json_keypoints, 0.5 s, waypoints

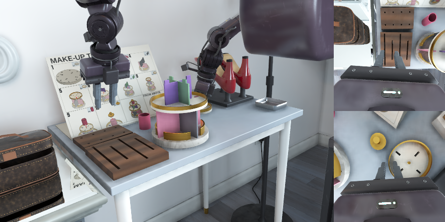R 566 -77 24, 21 22 -95, 71 -70 -1, 21. L 395 335 178, 35 0 -94, 0 -100 0, 28. Base. Camera -330 567 389, 82 -47 -32, -51 -86 -6
{"right": {"points": [540.4, -103.9, 137.9, 551.3, -63.1, 23.8, 580.1, -91.5, 23.6]}, "left": {"points": [353.7, 334.3, 290.2, 395.3, 310.6, 177.6, 395.1, 358.9, 177.7]}, "base": [0.0, 0.0, 0.000]}

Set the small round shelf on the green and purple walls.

{"right": {"points": [540.4, -103.8, 138.1, 558.7, -70.1, 24.0, 573.0, -84.2, 23.9]}, "left": {"points": [353.9, 334.3, 290.1, 395.5, 310.6, 177.5, 395.3, 358.9, 177.6]}}
